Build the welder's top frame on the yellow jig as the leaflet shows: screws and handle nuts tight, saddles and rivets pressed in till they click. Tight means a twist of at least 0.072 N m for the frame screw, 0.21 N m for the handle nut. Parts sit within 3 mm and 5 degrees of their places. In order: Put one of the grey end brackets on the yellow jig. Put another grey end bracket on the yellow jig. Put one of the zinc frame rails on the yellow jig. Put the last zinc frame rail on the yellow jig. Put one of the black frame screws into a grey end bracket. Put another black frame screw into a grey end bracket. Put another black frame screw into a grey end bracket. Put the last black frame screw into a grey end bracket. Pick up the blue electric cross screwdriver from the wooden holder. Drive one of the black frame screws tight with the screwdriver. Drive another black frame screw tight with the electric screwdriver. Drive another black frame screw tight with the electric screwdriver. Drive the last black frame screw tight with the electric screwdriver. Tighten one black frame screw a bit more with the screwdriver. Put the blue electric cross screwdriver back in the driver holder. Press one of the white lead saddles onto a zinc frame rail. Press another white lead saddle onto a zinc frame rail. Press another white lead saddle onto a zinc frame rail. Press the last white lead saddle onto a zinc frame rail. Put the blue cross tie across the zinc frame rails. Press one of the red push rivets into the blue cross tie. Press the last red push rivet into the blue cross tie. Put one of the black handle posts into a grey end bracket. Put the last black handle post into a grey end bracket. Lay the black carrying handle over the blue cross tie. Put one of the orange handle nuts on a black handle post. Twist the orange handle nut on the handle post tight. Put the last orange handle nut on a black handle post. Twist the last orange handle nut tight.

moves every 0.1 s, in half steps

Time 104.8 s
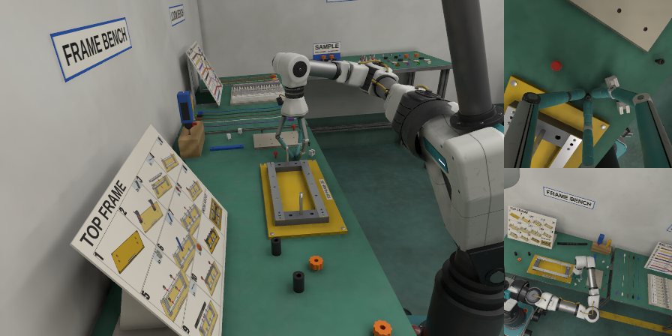C527 R525624514500600500600500502009t500489699i510506699m491505699e601574553

Rt500505500i497498500m504498500
Rt500505500i496498500m505497500
Rt500502499i497498499m504498498
Rt500503498i494497497m506497497
hold
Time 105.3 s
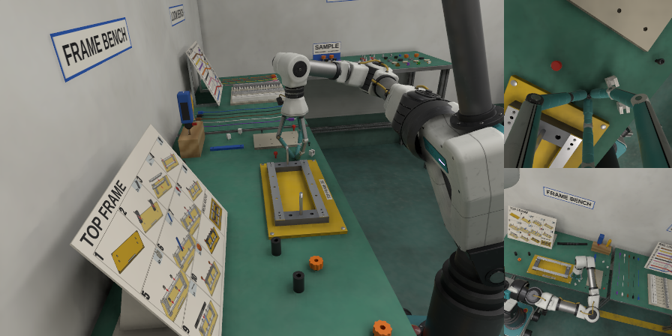C527 R525624514500600500600500502005t500491699i509505699m493504699e601574553

Ri495497498m504498498
hold
hold
R501490498
R501484498
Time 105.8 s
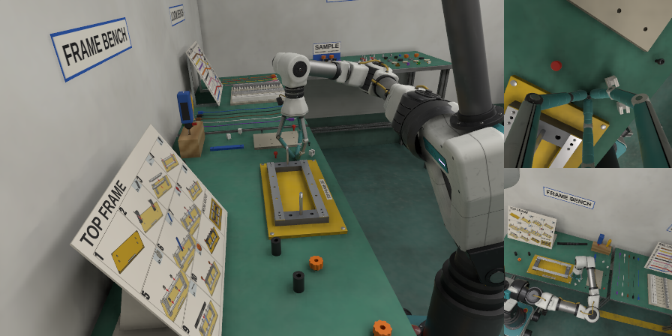C527 R525624514500600500600500502005t500492699i509505699m493504699e601574553

R501478498
R498474499
R481466499
R460462498
R441466490e438474498
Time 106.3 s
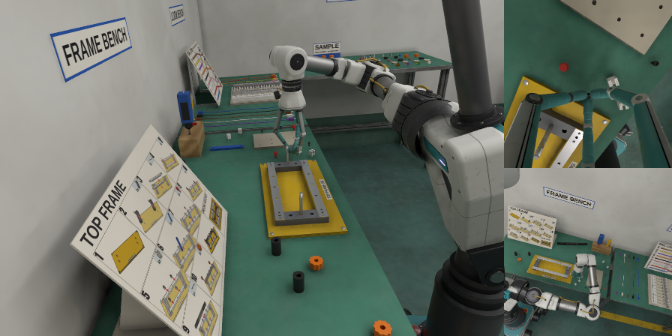C527 R522618514500600500600500502005t500492699i509505699m493504699e596572553

R434474482
R430482475
R432492469e429476489
R443498459
R461496448
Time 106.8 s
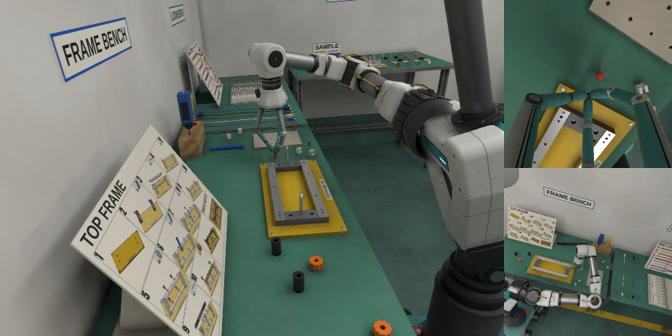C527 R506615509501600500600499502005t500492699i509505699m493504699e580566551

R481498440
R493500434
R499502433
R500502434e468488490
R501500454
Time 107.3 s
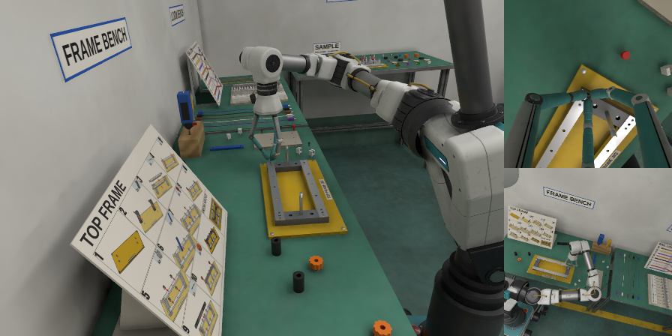C527 R503616497501600500600499502005t500492699i509505699m493504699e571564549

hold
hold
hold
hold
hold
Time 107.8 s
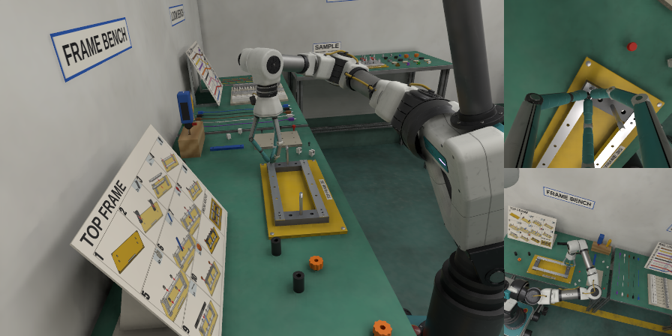C527 R503616493500600500600500502005t500492699i509505699m493504699e569563548

hold
R502500497
R501502496
R501504496
R501504496
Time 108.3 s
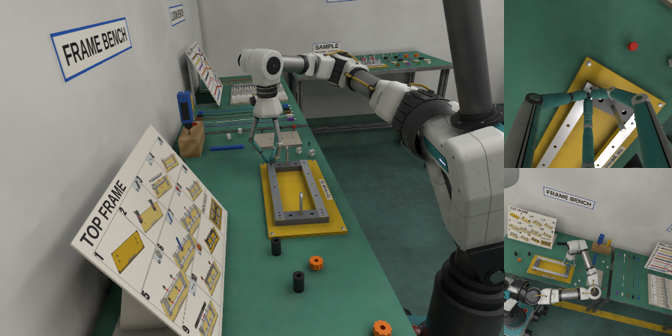C527 R503617493500600500600500502005t500492699i509505699m493504699e569563548

Ri494497498m504499499
hold
hold
R503498495
hold
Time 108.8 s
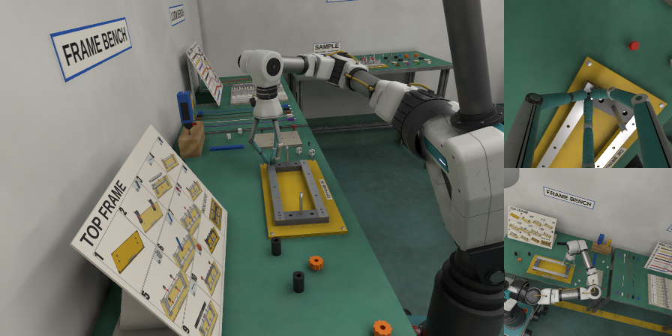C527 R503617492500600500600500502005t500492699i509505699m493505699e569563548

R503500495
R502500497
R502502497
R501502498
hold
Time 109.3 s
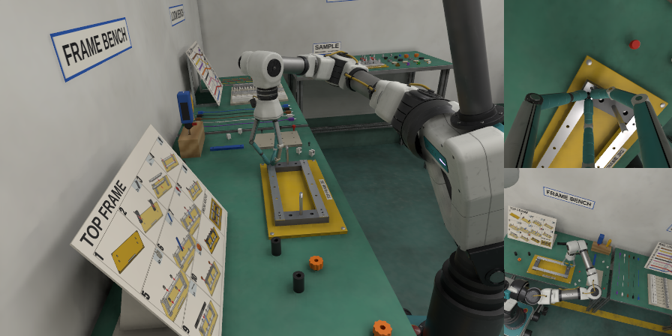C527 R503618492500600500600500502005t500492699i509505699m493505699e569563548

hold
hold
hold
R502498497t500503499m503497499
hold
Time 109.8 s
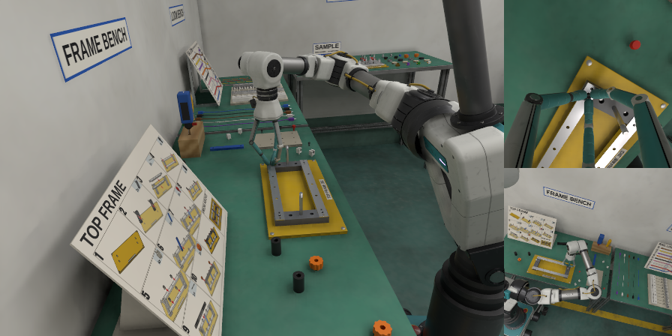C527 R503618492500600500600500502005t500491699i509506699m494505699e569563548

hold
Rt500502499i498498499m501498499
Rt500501500i500499500m500501500
Rt500499500i501501500m499501500
Rt500498500i501501500m498501500
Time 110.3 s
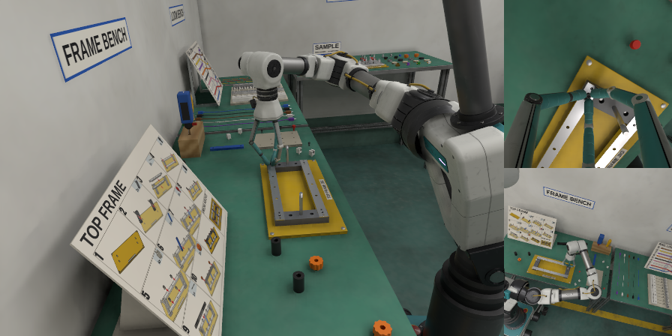C527 R503618492500600500600500502007t500490699i510506699m494505699e569563548

Rt500498500i502502500m497501500
Rt500497500m497502500
R501498498t500492500i507504500m492504500
Ri505502500
Rm494502500
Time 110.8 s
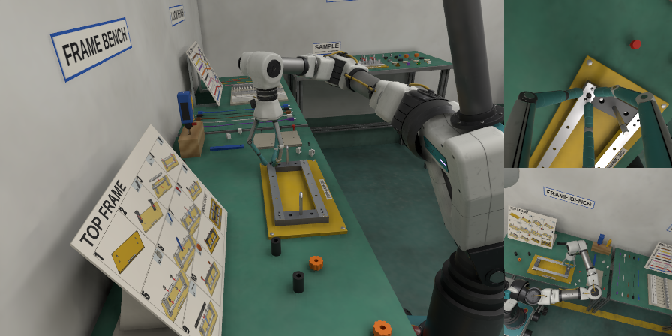C527 R503618492500600500600500502022t500482699i516509699m486509699e569563548

Ri501500500
hold
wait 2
R500482500
R501468508500502500500
R503462537500508500500
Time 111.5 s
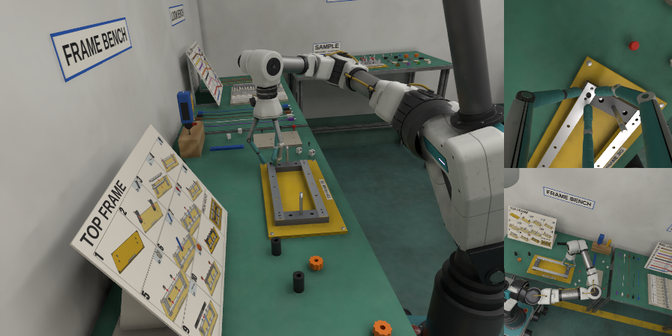C527 R503616493500600500600500502025t500481699i516509699m484510699e569563548

R509466570500516500500
R513474588502522501500
R521478588502526501500
R529486570502530501500
R538492554500536500500
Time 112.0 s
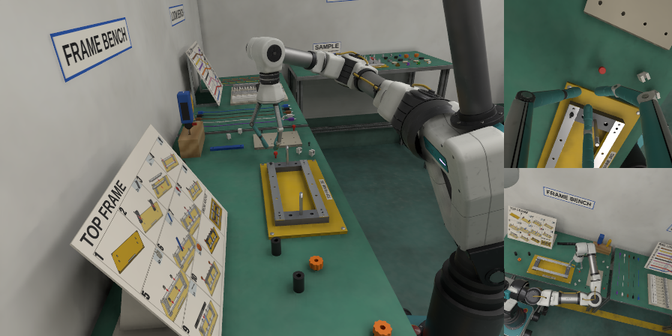C527 R507611510500600500599500486025t500481699i516509699m484510699e580565551

R543496543501538498500
R544498541501540498500
R543498540502538501500
R545498540502538501500
R545498540500538500500
